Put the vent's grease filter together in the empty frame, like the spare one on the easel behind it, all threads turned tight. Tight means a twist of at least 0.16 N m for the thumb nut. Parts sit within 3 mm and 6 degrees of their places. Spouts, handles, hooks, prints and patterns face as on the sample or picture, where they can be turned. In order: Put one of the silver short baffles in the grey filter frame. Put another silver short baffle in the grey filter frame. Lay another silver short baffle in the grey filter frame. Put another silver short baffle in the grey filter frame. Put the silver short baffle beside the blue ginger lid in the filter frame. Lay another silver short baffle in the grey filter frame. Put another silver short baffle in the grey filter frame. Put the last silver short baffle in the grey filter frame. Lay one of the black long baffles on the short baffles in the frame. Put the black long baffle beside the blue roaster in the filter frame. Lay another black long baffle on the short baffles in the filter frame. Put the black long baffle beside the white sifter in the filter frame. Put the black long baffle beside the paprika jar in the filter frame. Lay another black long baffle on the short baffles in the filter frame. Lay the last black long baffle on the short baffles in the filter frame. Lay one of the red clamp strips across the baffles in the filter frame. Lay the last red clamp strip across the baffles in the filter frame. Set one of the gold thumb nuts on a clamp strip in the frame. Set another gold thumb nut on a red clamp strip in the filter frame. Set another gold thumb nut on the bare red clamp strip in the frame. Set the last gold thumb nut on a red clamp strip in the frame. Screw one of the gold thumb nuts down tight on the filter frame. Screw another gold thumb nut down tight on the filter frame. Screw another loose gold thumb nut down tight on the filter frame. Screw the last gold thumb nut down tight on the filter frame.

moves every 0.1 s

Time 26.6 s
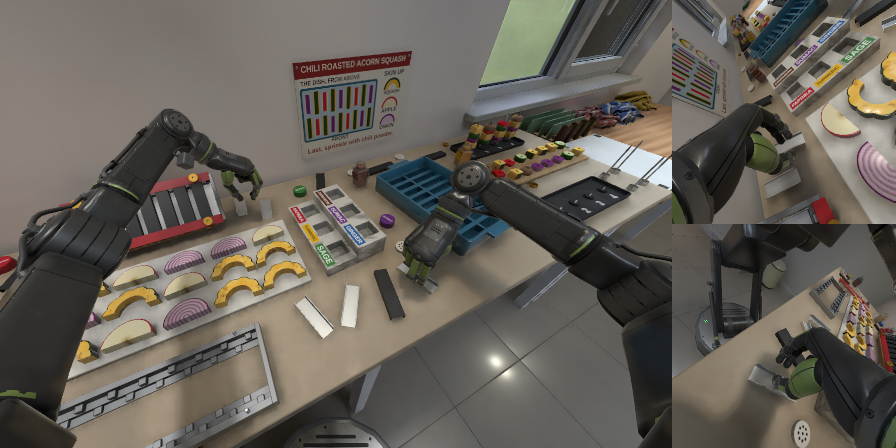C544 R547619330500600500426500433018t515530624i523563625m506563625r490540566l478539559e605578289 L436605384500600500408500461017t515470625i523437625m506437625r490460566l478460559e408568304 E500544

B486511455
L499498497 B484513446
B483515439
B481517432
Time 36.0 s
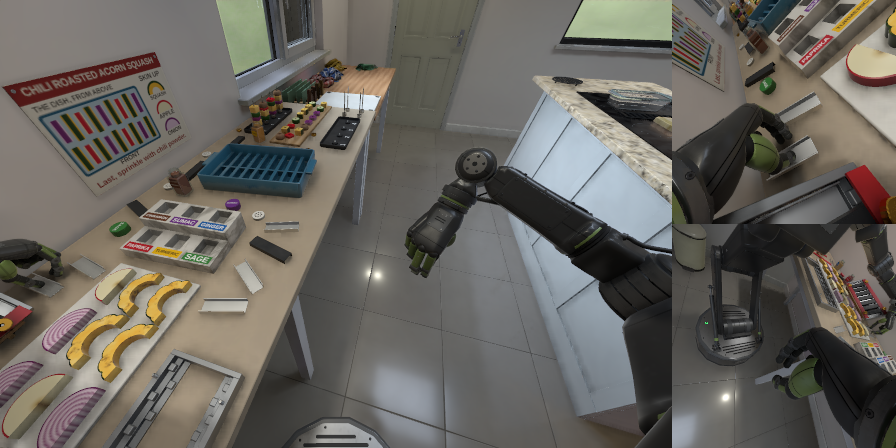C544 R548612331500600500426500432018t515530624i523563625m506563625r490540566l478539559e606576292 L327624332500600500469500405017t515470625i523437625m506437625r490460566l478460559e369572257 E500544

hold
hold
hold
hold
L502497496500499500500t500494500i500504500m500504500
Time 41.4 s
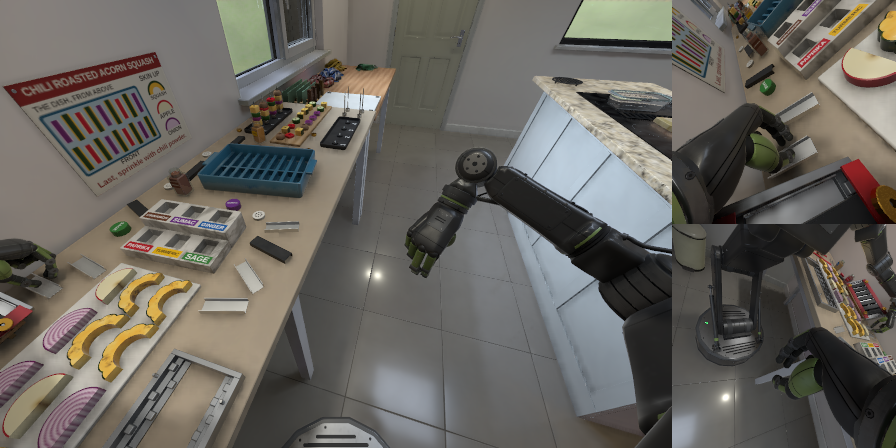C544 R548612331500600500426500432018t515530624i523563625m506563625r490540566l478539559e606576292 L328624330500600500468500405010t515466624i524441625m506442625r490460566l478461559e369572255 E500544

L501501499t500496500i500504500m500505500
Lt500496500i500505500m500505500
Lt500496500i500505500m500505500
Lt500496500i500505500
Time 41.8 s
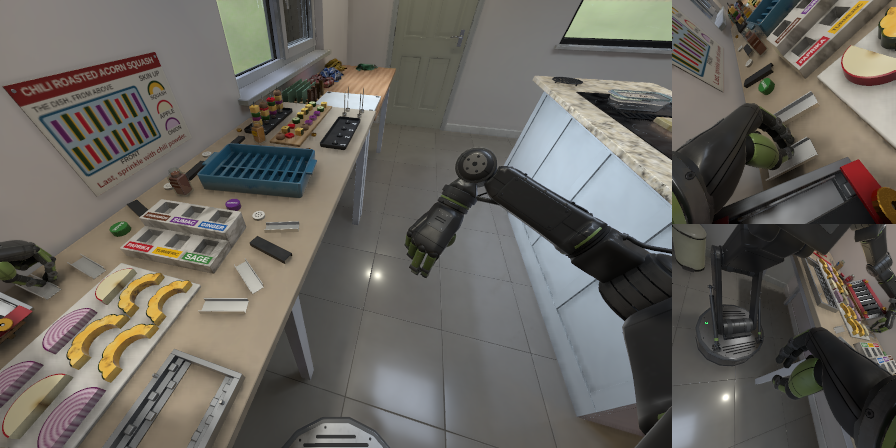C544 R548612331500600500426500432018t515530624i523563625m506563625r490540566l478539559e606576292 L328624330500600500468500405000t515461624i524446625m506448625r490460566l478461559e369572255 E500544

L501499499t500496500
Lt500498499i499501499m500502499
Lt500494498i499502499m499504498r500499498l501500499
L501497499i499502499r500500497l501499498
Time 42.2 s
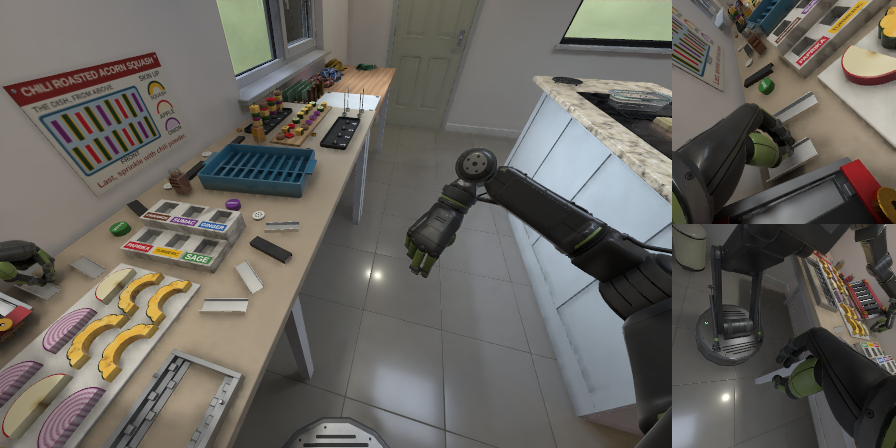C544 R548612331500600500426500432018t515530624i523563625m506563625r490540566l478539559e606576292 L328624331500600500468500405000t515459624i523449625m506449625r490460566l479461559e369572256 E500544

L501485499t501494498i499503499m500504498l501500497
L501469499r500500497l500500498
L502451499t501494498i499503499l500499498
L502439499t501493497i499504499m499504498r499499498l500499498
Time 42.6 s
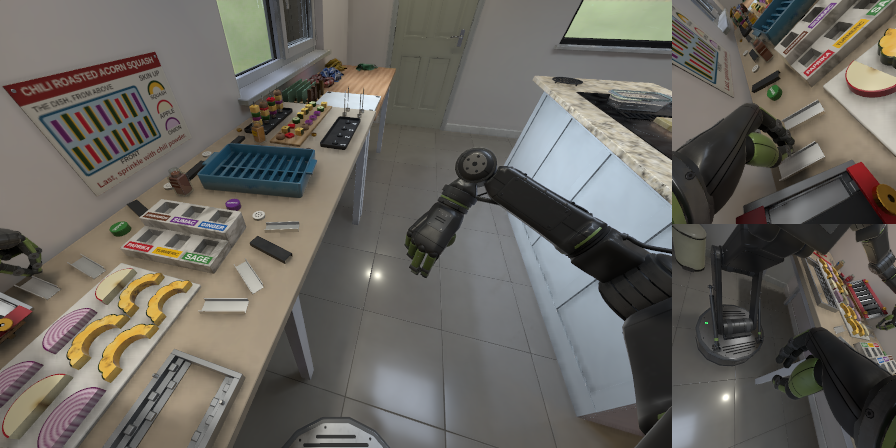C544 R548612331500600500426500432018t515530624i523563625m506563625r490540566l478539559e606576291 L328612331500600500468500405000t515458624i523449625m507450625r491460562l479460556e368568254 E500544

L502433499t501491497r499499498l500499498
L502435500i499505498m499505497r500499497l500499498
L502444500t501490496l500499498
L502455500t501489495i499506497m500506497r500499498l500499498
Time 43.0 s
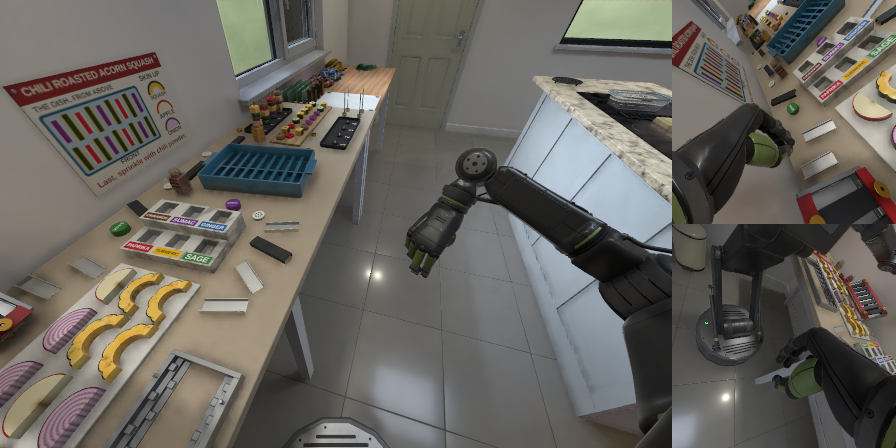C544 R548612331500600500426500432018t515530624i523563625m506563625r490540566l478539559e606576292 L328585330500600500468500405000t515458624i523450625m506451624r490459559l478459553e369559261 E500544

L502467500t500496499i500502499m500502499r500499497l500499498
L502478499t500499500i500501500m500501500r500499498l500500499
L501488499r500500501l501501501
Ll501501502
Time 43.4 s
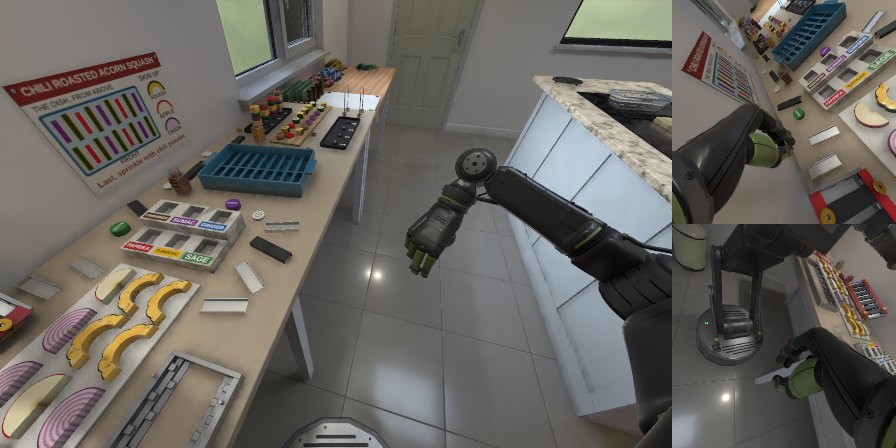C544 R548612331500600500426500432018t515530624i523563625m506563625r490540566l478539559e606576291 L327575330500600500468500405000t515459624i524449625m506450625r490458557l478459552e371553265 E500544

Lt500497499r500501502
L502499499r500500502l500501502
hold
hold
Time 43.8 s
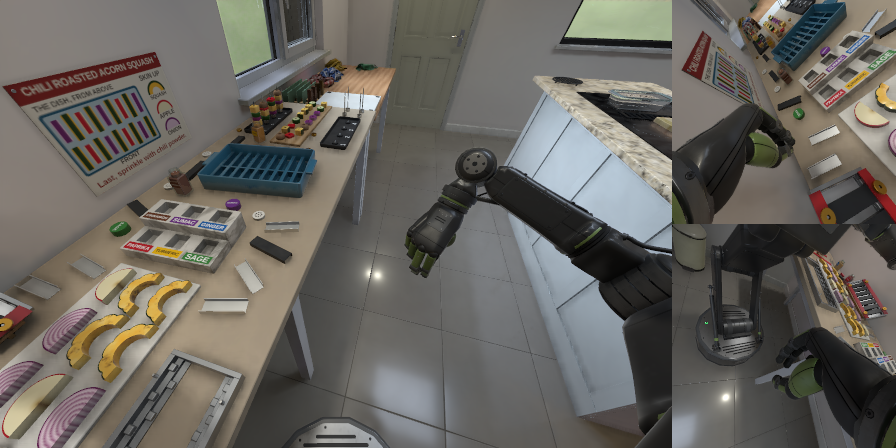C544 R548612331500600500426500432018t515530624i523563625m506563625r490540566l478539559e606576291 L328575330500600500468500405000t515459624i524449625m506450625r490458560l479460555e371553265 E500544

hold
hold
hold
L502499499
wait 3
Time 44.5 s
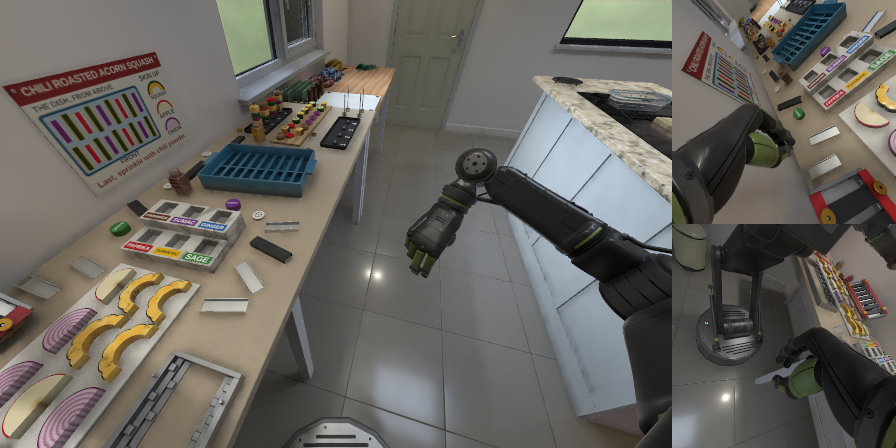C544 R548612331500600500426500432018t515530624i523563625m506563625r490540566l478539559e606576291 L328575330500600500468500405000t515459624i524449625m506450625r490458560l479460555e371553265 E500544

L501509498t500498499i499500499m500500499r500501501
L501522497t500503500i500495500m500494500r500500502l500500502e495514487
L500538496t500509501i501489501m500489501r500500502l500501504e492518481
L500549496501500499500t500511501i501489501m500488501r500500502l500501504e494522479
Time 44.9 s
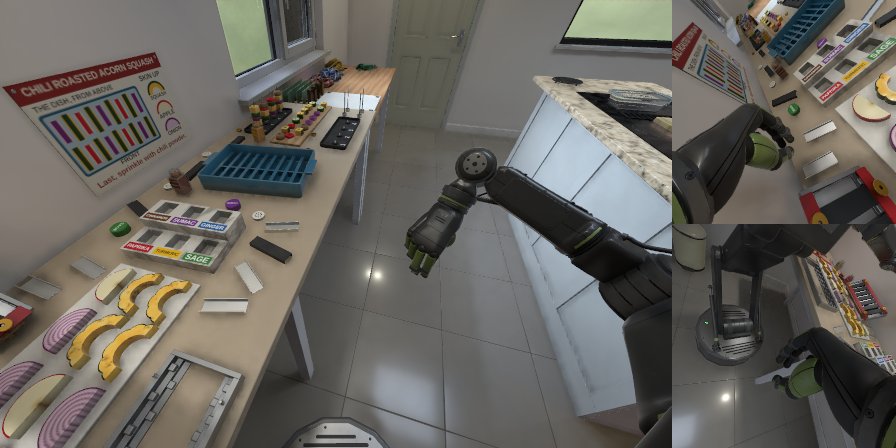C544 R548612331500600500426500432018t515530624i523563625m506563625r490540566l478539559e606576291 L327589330500600499468499405007t515464624i524442626m506442625r490459562l478461558e369559260 E500544

L501552497i500492500r499500502
L501549497
L501542497r500500502
L501532498
